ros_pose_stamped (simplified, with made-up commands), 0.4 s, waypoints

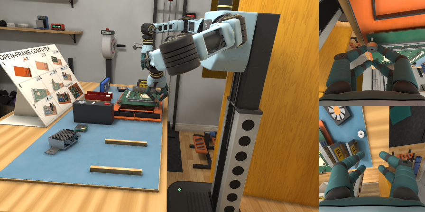R 400 -321 143, 0 0 -100, -14 -99 0, 30, tips 19 -23 131, 19 24 131, -19 23 131, -19 -23 131. L 312 37 77, -7 -49 -87, 99 -14 0, 18, tips 19 17 130, 19 -17 130, -19 -7 127, -19 7 127. Base. Camera 289 1030 396, 1 -94 -35, -100 -4 6
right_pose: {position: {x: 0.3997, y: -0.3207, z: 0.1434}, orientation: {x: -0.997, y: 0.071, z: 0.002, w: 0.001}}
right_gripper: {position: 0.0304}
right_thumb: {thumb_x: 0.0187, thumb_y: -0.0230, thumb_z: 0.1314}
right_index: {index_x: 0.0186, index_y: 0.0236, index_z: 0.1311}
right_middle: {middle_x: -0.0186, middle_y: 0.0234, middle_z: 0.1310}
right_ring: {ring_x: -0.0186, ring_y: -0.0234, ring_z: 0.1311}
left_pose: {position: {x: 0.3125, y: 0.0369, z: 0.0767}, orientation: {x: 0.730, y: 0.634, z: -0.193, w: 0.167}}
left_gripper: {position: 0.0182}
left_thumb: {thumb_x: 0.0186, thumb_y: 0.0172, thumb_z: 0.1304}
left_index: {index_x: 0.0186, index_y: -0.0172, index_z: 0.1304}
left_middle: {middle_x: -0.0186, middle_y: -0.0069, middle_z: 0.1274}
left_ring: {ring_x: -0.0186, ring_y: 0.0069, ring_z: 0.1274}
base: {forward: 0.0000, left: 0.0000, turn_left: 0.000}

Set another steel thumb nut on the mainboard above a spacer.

right_pose: {position: {x: 0.3999, y: -0.3210, z: 0.1433}, orientation: {x: -0.997, y: 0.071, z: 0.002, w: 0.000}}
right_gripper: {position: 0.0306}
right_index: {index_x: 0.0186, index_y: 0.0241, index_z: 0.1310}
right_middle: {middle_x: -0.0186, middle_y: 0.0231, middle_z: 0.1311}
right_ring: {ring_x: -0.0186, ring_y: -0.0231, ring_z: 0.1312}
left_pose: {position: {x: 0.3129, y: 0.0384, z: 0.0654}, orientation: {x: 0.730, y: 0.634, z: -0.193, w: 0.167}}
left_gripper: {position: 0.0037}
left_thumb: {thumb_x: 0.0186, thumb_y: 0.0098, thumb_z: 0.1282}
left_index: {index_x: 0.0186, index_y: -0.0055, index_z: 0.1262}
left_middle: {middle_x: -0.0186, middle_y: -0.0055, middle_z: 0.1267}
left_ring: {ring_x: -0.0186, ring_y: 0.0056, ring_z: 0.1267}
base: {forward: 0.0000, left: 0.0001, turn_left: 0.000}
